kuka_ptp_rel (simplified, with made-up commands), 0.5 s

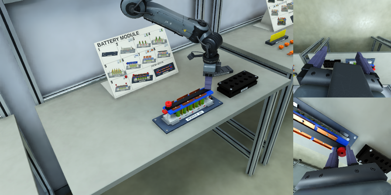R joints -47 46 -52 126 33 -61 -19, -2 -198 109, -1 0 -100, -80 60 1, 27. L joints 115 -8 -125 114 -46 9 -152, 319 -39 328, 0 0 -100, 0 -100 0, 94. Torso joints 689. Base. Camera 795 -750 747, -77 24 -59, 35 93 -8

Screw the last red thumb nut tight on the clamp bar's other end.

R: PTP_REL {A1 -6.51, A2 -5.81, A3 7.75, A4 -0.17, A5 0.02, A6 1.92, A7 50.35}
R: GRIP(0.5)
L: PTP_REL {A1 -0.04, A2 -0.01, A3 -0.05, A4 -0.01, A5 0.02, A6 -0.04, A7 -0.02}
